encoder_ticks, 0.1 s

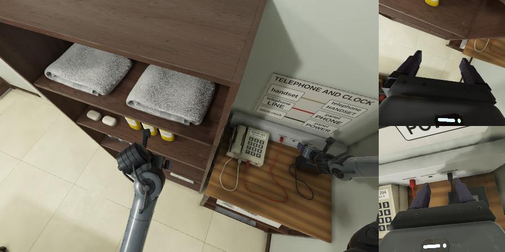R joints 7 79 -85 76 19 -27 -50, 242 -728 910, 44 -51 -74, -75 -66 0, 60. L joints 16 -5 -41 100 50 -105 134, 457 -20 1106, 15 -23 -96, -65 -76 8, 94. Torso joints 658. Base. Camera 218 -31 1773, 43 -23 -88, -47 -88 0
2125,2948,1081,2916,2265,1736,1480,60,2234,1995,1586,3185,2611,854,3576,94,658,0,0,2048

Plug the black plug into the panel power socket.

2139,2962,1095,3010,2253,1662,1449,60,2234,1995,1585,3185,2611,853,3577,94,658,0,0,2048
